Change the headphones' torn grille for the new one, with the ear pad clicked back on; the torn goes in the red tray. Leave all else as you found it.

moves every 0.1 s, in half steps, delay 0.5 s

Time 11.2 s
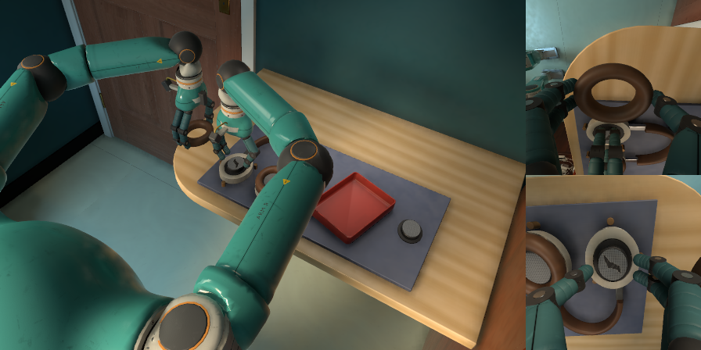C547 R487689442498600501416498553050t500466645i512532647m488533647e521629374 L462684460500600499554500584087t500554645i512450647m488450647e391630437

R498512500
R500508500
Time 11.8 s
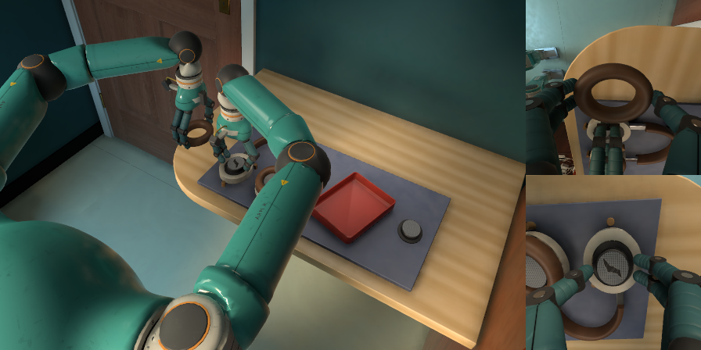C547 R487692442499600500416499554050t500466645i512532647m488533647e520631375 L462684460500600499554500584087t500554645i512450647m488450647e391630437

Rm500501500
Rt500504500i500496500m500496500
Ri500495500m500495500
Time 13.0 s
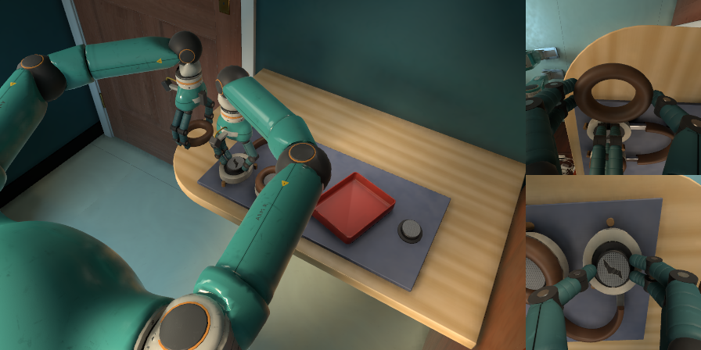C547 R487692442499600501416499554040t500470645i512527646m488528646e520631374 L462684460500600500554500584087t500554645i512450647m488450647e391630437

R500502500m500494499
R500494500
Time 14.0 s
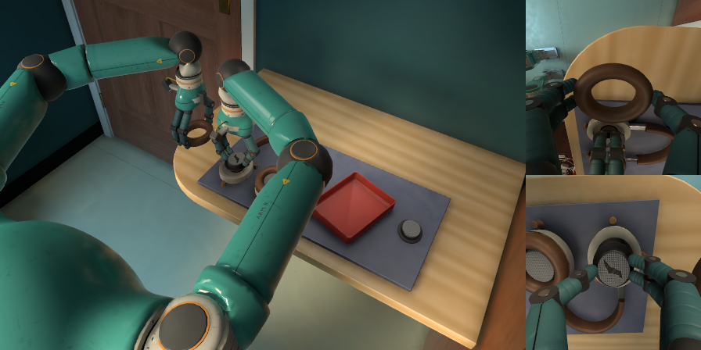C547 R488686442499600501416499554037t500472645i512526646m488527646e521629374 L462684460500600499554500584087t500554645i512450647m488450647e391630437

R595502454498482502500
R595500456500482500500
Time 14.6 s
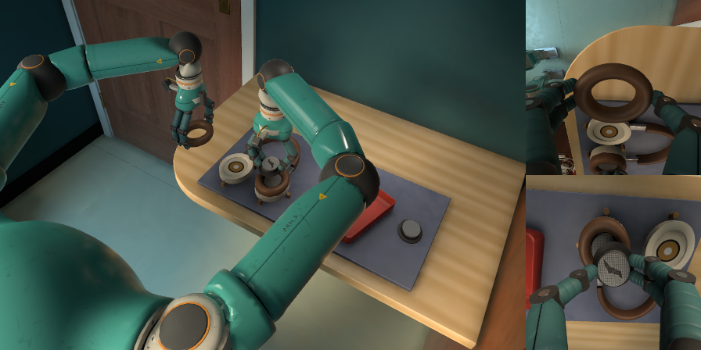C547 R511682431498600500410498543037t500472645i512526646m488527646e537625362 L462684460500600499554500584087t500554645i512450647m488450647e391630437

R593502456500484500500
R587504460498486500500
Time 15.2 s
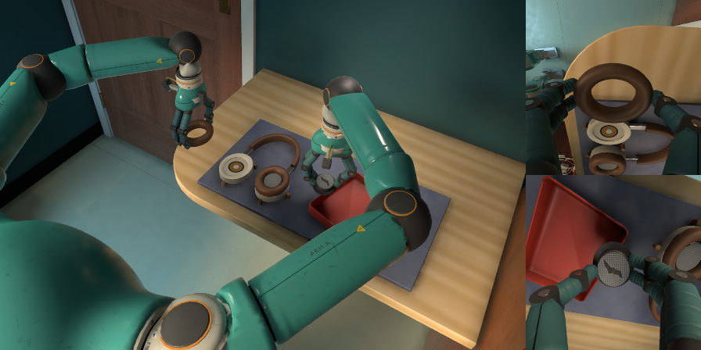C547 R543682417498600501403498524037t500472645i512526646m488527646e551625344 L462684460500600499554500584087t500554645i512450647m488450647e391630437

R502508500
hold
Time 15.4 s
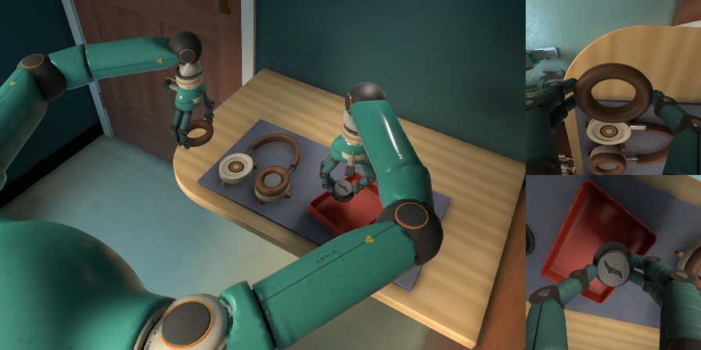C547 R552682413498600500402498519037t500472645i512526646m488527646e554626339 L462684460500600499554500584087t500554645i512450647m488450647e391630437

hold
R500516500
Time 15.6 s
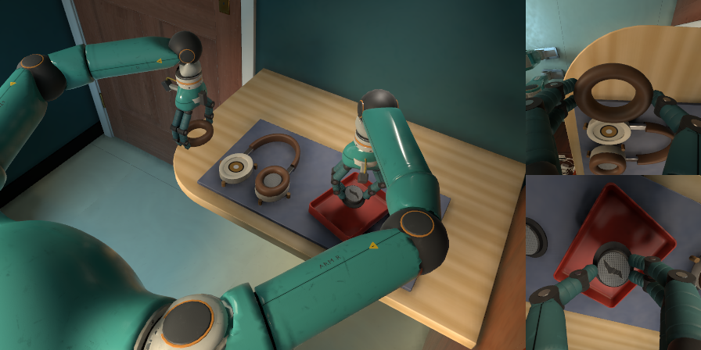C547 R556685411499600500401499517037t500472645i512526646m488527646e556627336 L462684460500600499554500584087t500554645i512450647m488450647e391630437

R500530500502500502500
R500534500e502508498
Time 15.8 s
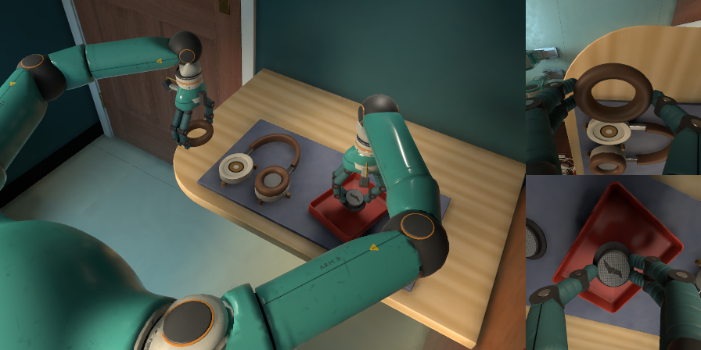C547 R557687411499600500401499517037t500472645i512526646m488527646e556628336 L462684460500600499554500584087t500554645i512450647m488450647e391630437

R500530500
R498522500
R498518500
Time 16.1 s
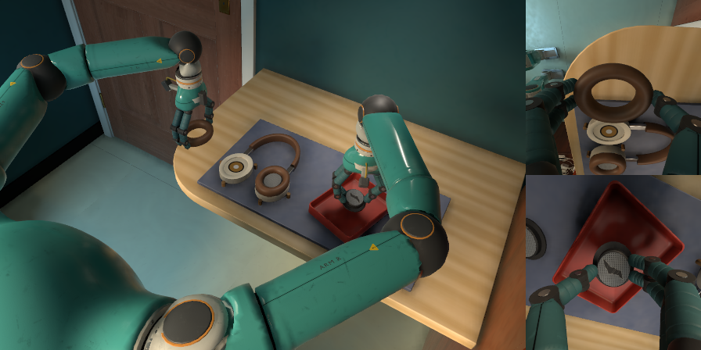C547 R557687411499600500401499517037t500472645i512526646m488527646e556628336 L462684460500600499554500584087t500554645i512450647m488450647e391630437

R500510500
hold
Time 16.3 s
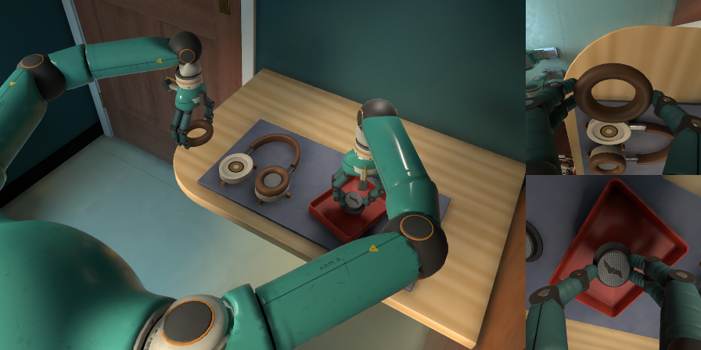C547 R557690411498600500401498517037t500472645i512526646m488527646e556630336 L462684460500600499554500584087t500554645i512450647m488450647e391630437

hold
hold
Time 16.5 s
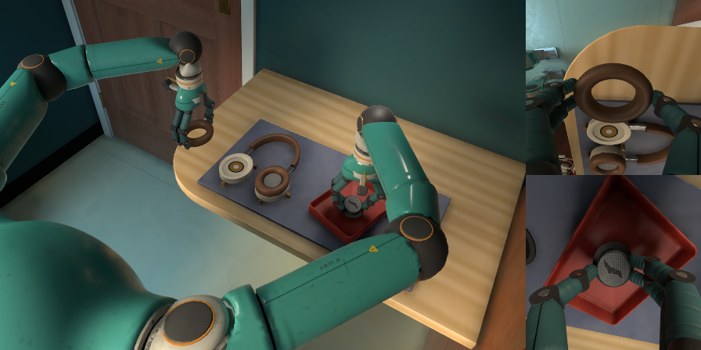C547 R557693411498600501401498517037t500472645i512526646m488527646e556630336 L462684460500600499554500584087t500554645i512450647m488450647e391630437

Rt500503499i500497499m500497499
R500496500t500499500i500499500m500499500
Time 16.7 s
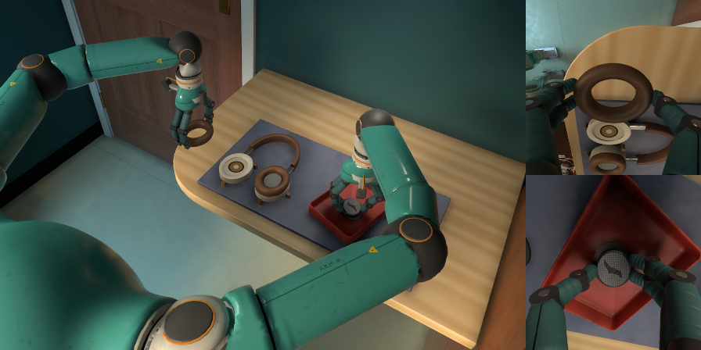C547 R557695411498600501401498517037t500472645i512526646m488527646e557631336 L462684460500600500554500584087t500554645i512450647m488450647e391630437

R500492500t500498500i500502500m500502500
R500486500t500498500i500503500m500503500
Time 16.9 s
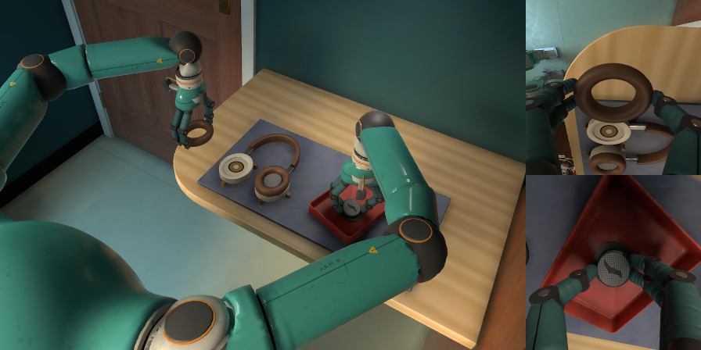C547 R557696411498600501401498517037t500472645i512526646m488527646e557631336 L462684460500600500554500584087t500554645i512450647m488450647e391630437

R504470498t500497500i500505500m500505500
R510456495t500497500i500505500
R533466486500504500500i500504500m500503500
R558484476500506500500t500498500i500503500m500502500
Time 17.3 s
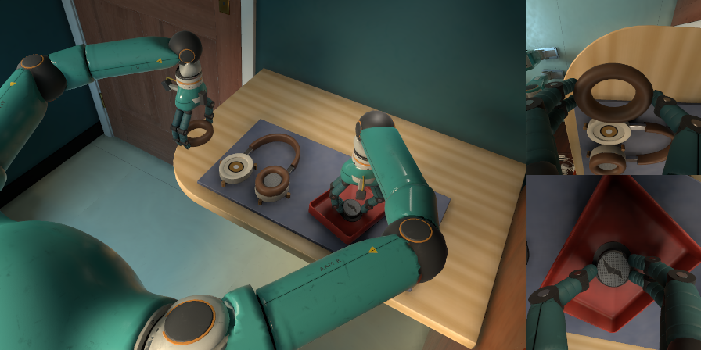C547 R557696411498600501401498517038t500471645i512526646m488527646e557631336 L462684460500600499554500584087t500554645i512450647m488450647e391630437

R578496465500510502500
R589500460500514500500e510496475
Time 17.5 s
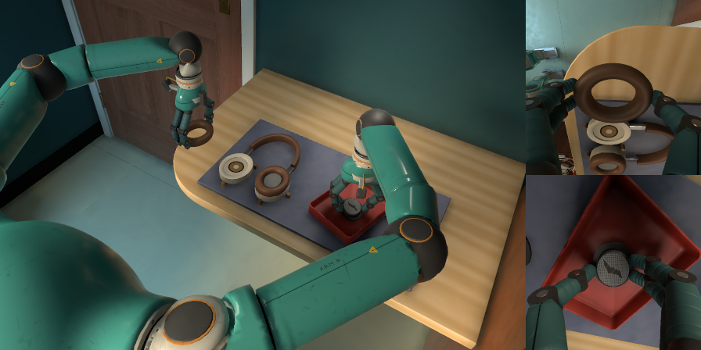C547 R557694411498600501401498517041t500470645i512527647m488528646e557631335 L462684460500600499554500584087t500554645i512450647m488450647e391630437

R593500458500514500500e507496482
R589500462500512500500
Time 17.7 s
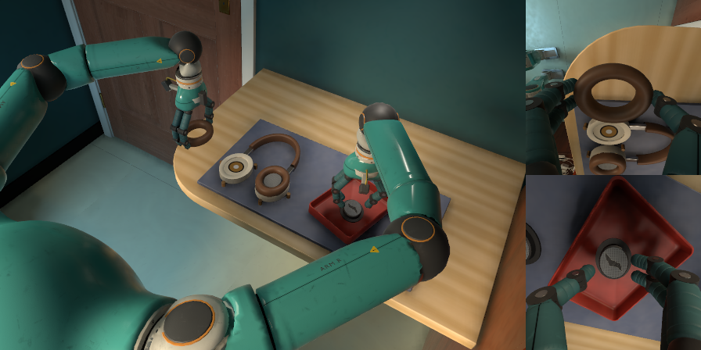C547 R558689410498600501401498517046t500468645i512530647m488531646e557629335 L462684460500600499554500584087t500554645i512450647m488450647e391630437

R566506470500508500500
R539510481500504498500
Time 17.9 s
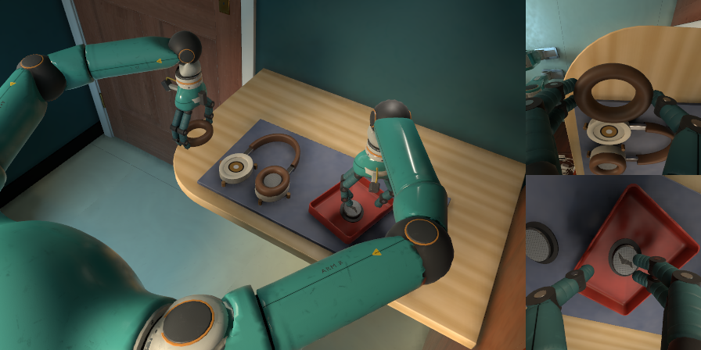C547 R564687408498600501402498519048t500467645i512532647m488532646e558628333 L462684460500600499554500584087t500554645i512450647m488450647e391630437

R519508491
hold
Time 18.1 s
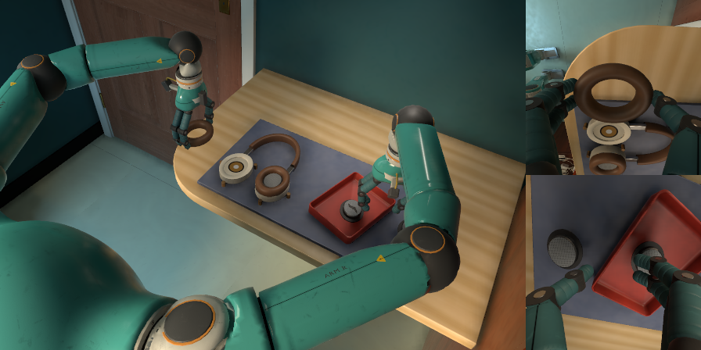C547 R574688403497600501403497524049t500466645i512533647m488532646e559628330 L462684460500600499554500584087t500554645i512450647m488450647e391630437

hold
hold
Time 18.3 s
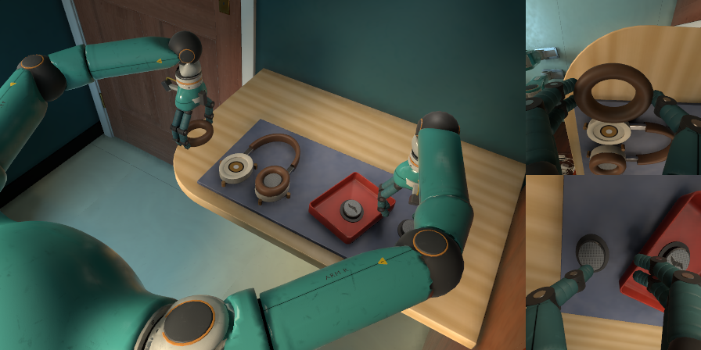C547 R584687399497600501404497528050t500466645i512533647m488532646e559629328 L462684460500600500554500584087t500554645i512450647m488450647e391630437

hold
hold
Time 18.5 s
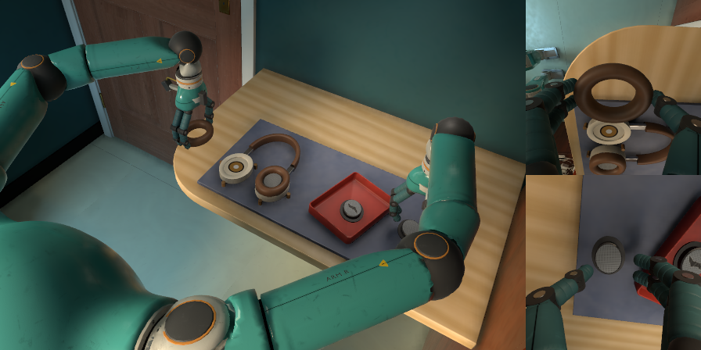C547 R588689397497600501405497530050t500466645i512533647m488532646e559629328 L462684460500600500554500584087t500554645i512450647m488450647e391630437

hold
hold
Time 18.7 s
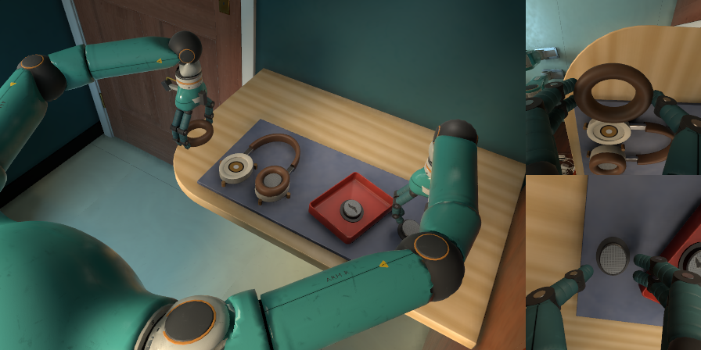C547 R589689397498600501405498530050t500466645i512533647m488532646e559630328 L462684460500600500554500584087t500554645i512450647m488450647e391630437

R500514500500506500500
R498526500498508500500
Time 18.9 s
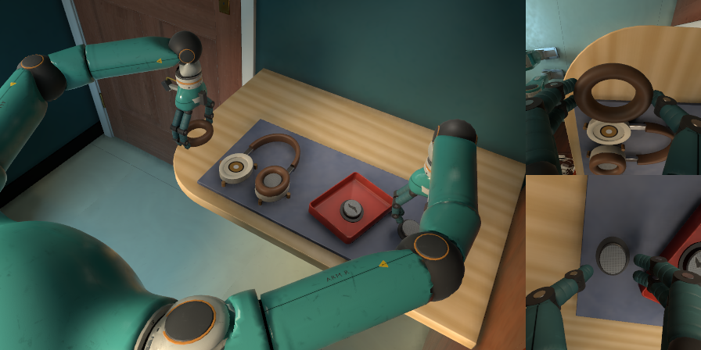C547 R589689397498600501405498530050t500466645i512533647m488533646e559630328 L462684460500600499554500584087t500554645i512450647m488450647e391630437

R498530500498506500500
R500526500500506500500
R500520500
R500516500
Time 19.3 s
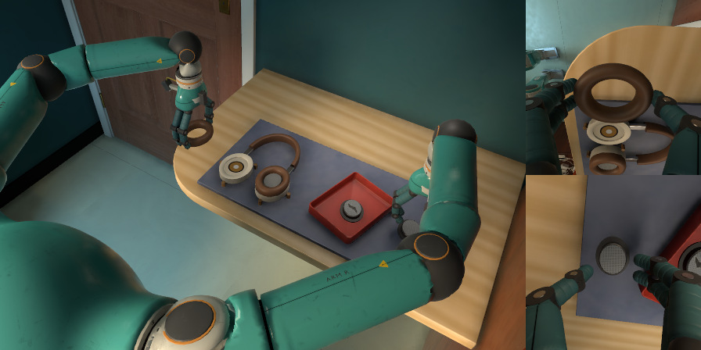C547 R589689397498600501405498531050t500466645i512533647m488533646e559630328 L462684460500600499554500584087t500554645i512450647m488450647e391630437

R500510500
R500504500
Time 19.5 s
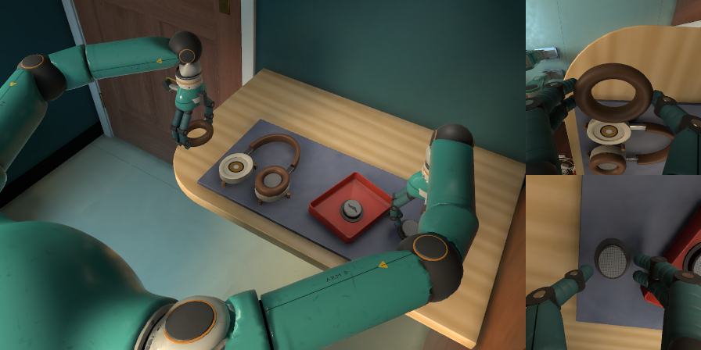C547 R589692397498600500406498534050t500466645i512533647m488533646e559631328 L462684460500600499554500584087t500554645i512450647m488450647e391630437

hold
hold
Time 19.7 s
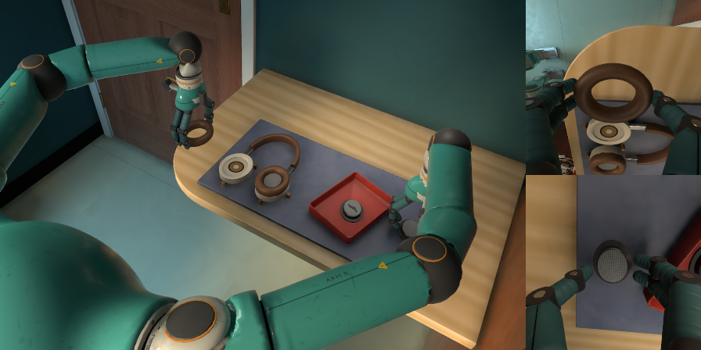C547 R589695397498600501407498536050t500466645i512533647m488533646e560632328 L462684460500600499554500584087t500554645i512450647m488450647e391630437

Rt500505500i500495500m500495500
R500502500
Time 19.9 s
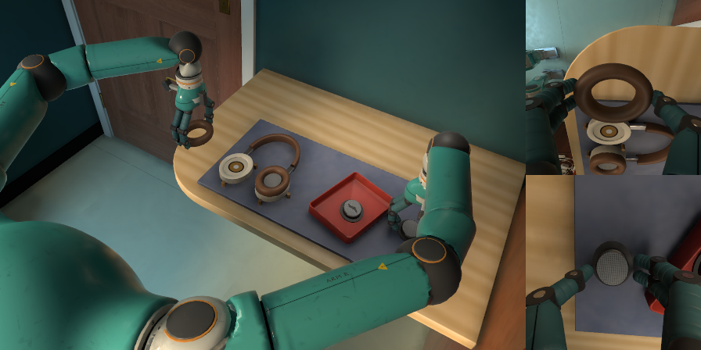C547 R589697397498600501407498536050t500466645i512533647m488533646e560633328 L462684460500600499554500584087t500554645i512450647m488450647e391630437

Ri500495500
Rt500505500i500495500m500495500
R500500500t500505500i500495500m500495500
Rt500499500i500495500m500501500
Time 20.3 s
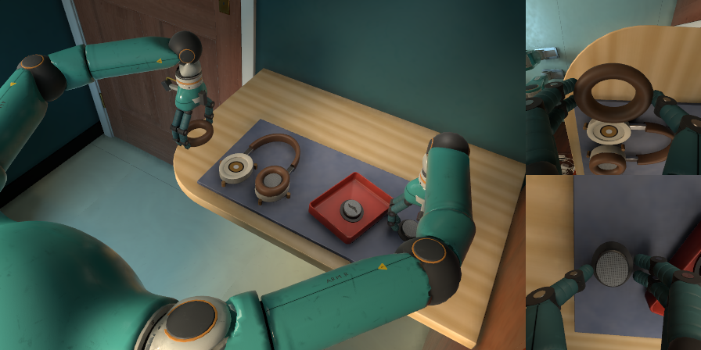C547 R589697397498600501407498536050t500466645i512533647m488533646e560633328 L462684460500600499554500584087t500554645i512450647m488450647e391630437

Rt500502500i500499500m500498500
Rt500506499i500497499m500496499
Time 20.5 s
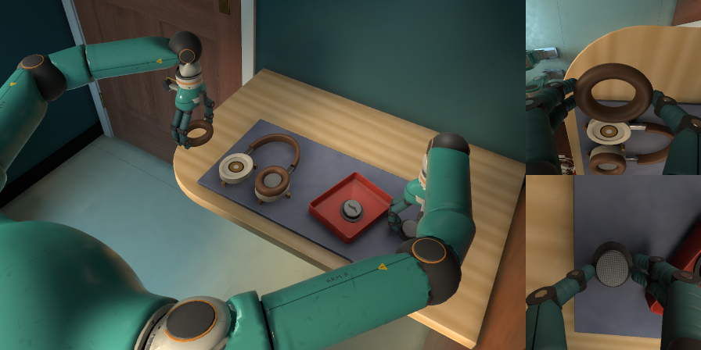C547 R589697397498600501407498536044t500469645i512530647m488530646e560633328 L462684460500600499554500584087t500554645i512450647m488450647e391630437

Rt500509498i500496499m500494499
Rt500506498i500497499m500496499
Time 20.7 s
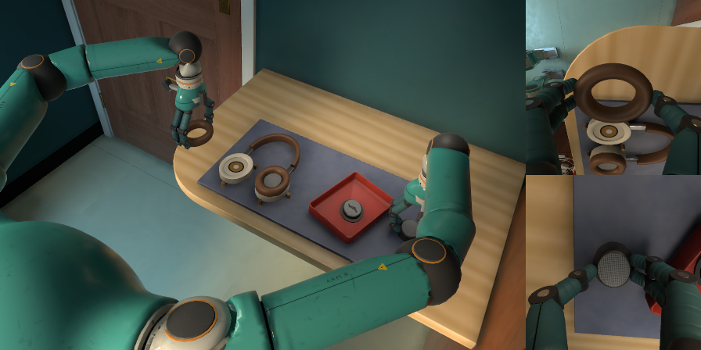C547 R589697397498600501407498536039t500471646i512527647m488528647e560633328 L462684460500600499554500584087t500554645i512450647m488450647e391630437

R500498500t500506498i500496499m500495499
R500488500i500495499
R500474500
R500452500
R496438504
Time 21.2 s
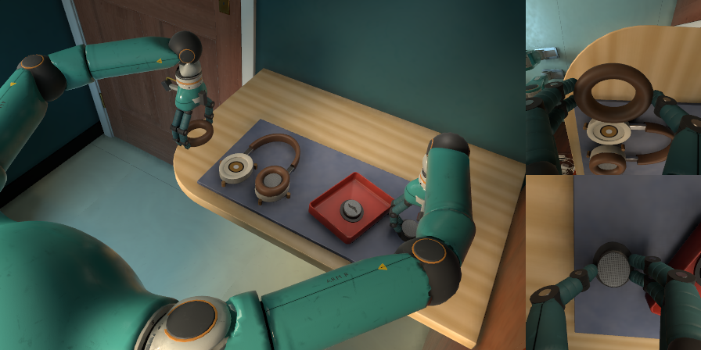C547 R589697397498600501407498536038t500472646i512526647m488527647e560633328 L462684460500600499554500584087t500554645i512450647m488450647e391630437

R481446509t500506499e496470504 Le500500500
R463462516498502500500
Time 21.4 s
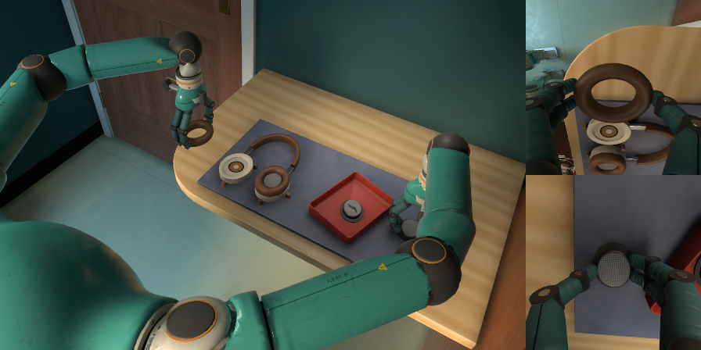C547 R589697397498600501407498536038t500472645i512526647m488527647e560633328 L462684460500600499554500584087t500554645i512450647m488450647e391630437

R438480528498504500500m500494499
R419496539500504500500
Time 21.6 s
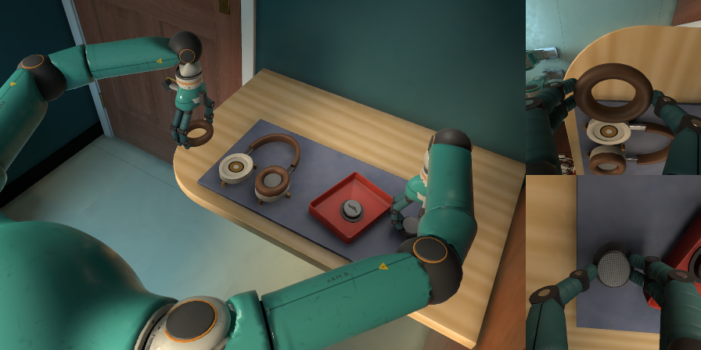C547 R589693397498600501407498536038t500472645i512526647m488527647e560632328 L462684460500600499554500584087t500554645i512450647m488450647e391630437

R409502542500504500500
R407500542500506500500
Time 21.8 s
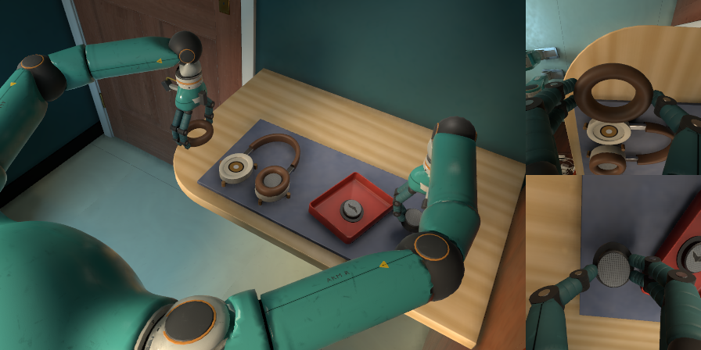C547 R588686397498600501407498536038t500472645i512526647m488527647e559630328 L462684460500600500554500584087t500554645i512450647m488450647e391630437

R405500544500506500500e488494533
R407500542500506500500t500507498e484492537
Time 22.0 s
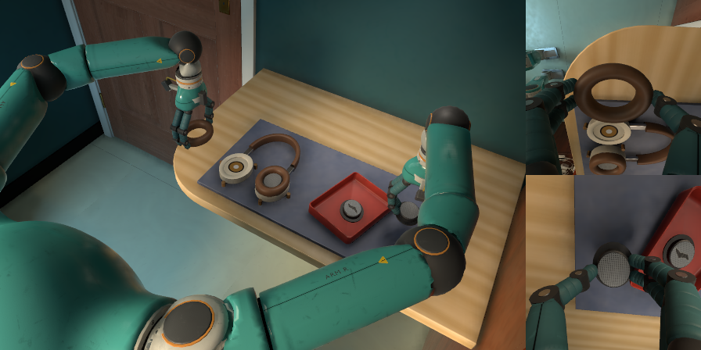C547 R583683399498600500407498537038t500472645i512526647m488527647e559627328 L462684460500600500554500584087t500554645i512450647m488450647e391630437

R407500542500506500500t500508498i500495499e481496541
R407502542500506502500e477498547
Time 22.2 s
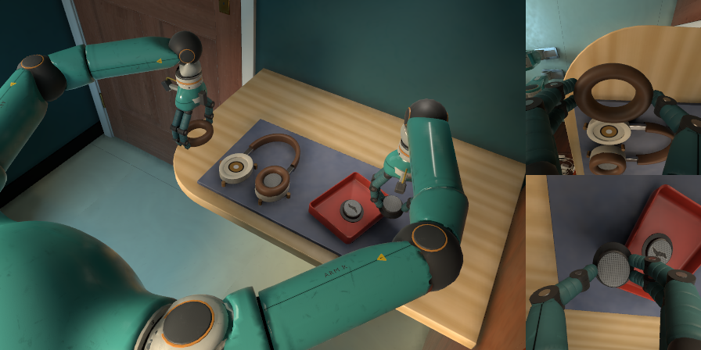C547 R574683404499600500408498538038t500472645i512526647m488527647e558626330 L462684460500600499554500584087t500554645i512450647m488450647e391630437

R405502544500506502500
R407500544500506500500
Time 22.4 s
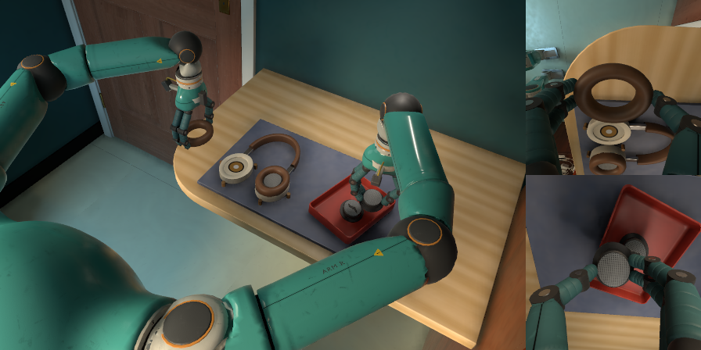C547 R563682408499600500408499540038t500472645i512526647m488527647e557627332 L462684460500600499554500584087t500554645i512450647m488450647e391630437

R407500542500506500500i500494498
R407498544502508500500
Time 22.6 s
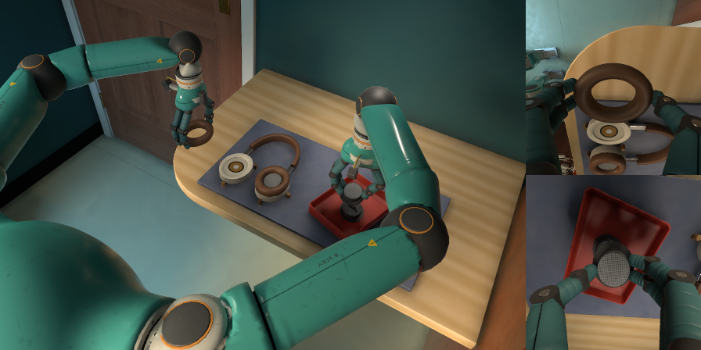C547 R553682413499600500409499542038t500472645i512526647m488527647e555625336 L462684460500600499554500584087t500554645i512450647m488450647e391630437

R407500542502508500500t500508498
R405502544500506500500m500494499e450496553
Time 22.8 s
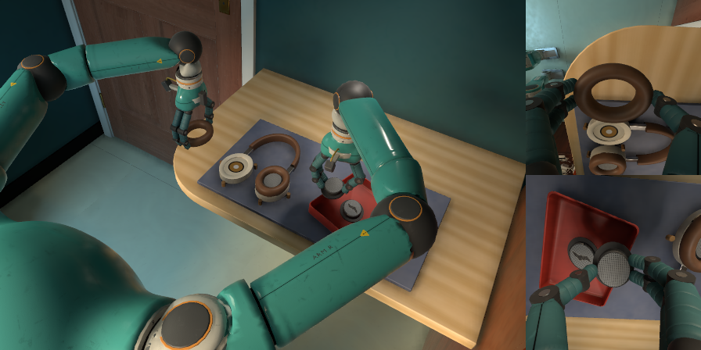C547 R542683417498600500410499544037t500472645i512526647m488527647e553625341 L462684460500600500554500584087t500554645i512450647m488450647e391630437

R407500544500504500500e444494554
R407498544502504500500e440500556
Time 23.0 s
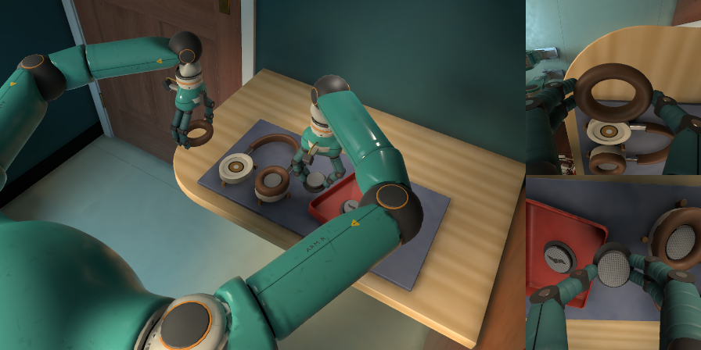C547 R532683422499600500411499546037t500472645i512526647m488527647e550626347 L462684460500600499554500584087t500554645i512450647m488450647e391630437

R409500542502504500500e436502554
R413504538500504500500e435502548
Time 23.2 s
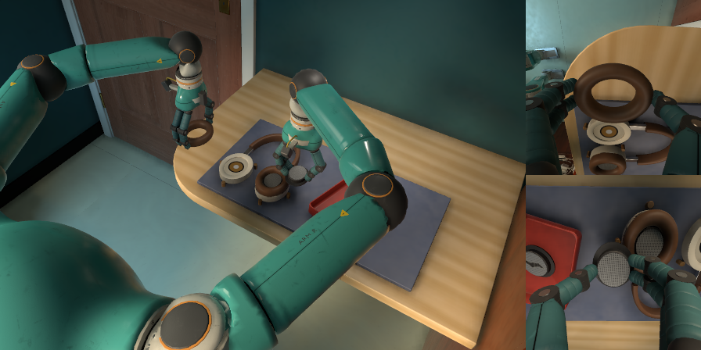C547 R522683427499600501413499549037t500472645i512526646m488527647e545626353 L462684460500600499554500584087t500554645i512450647m488450647e391630437

R430512531500504500500
R450524523
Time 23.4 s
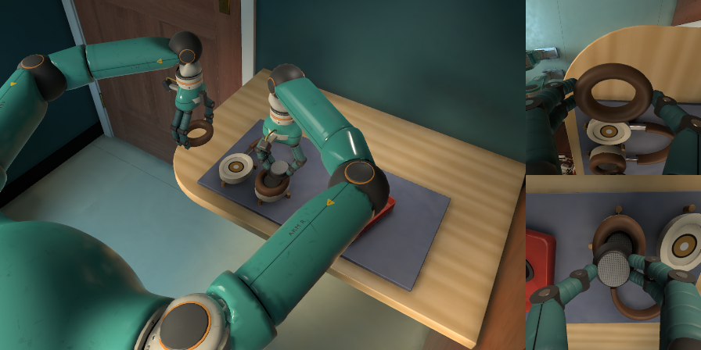C547 R511683431499600500414499551037t500472645i512526646m488527647e540626359 L462684460500600499554500584087t500554645i512450647m488450647e391630437

R475530512
R492528503
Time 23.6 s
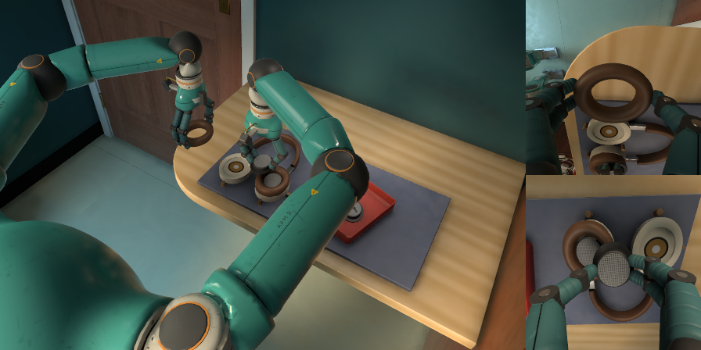C547 R501683436499600501415499552037t500472645i512526646m488527647e533626365 L462685460500600499554500584087t500554645i512450647m488450647e391630437

R500516500
hold
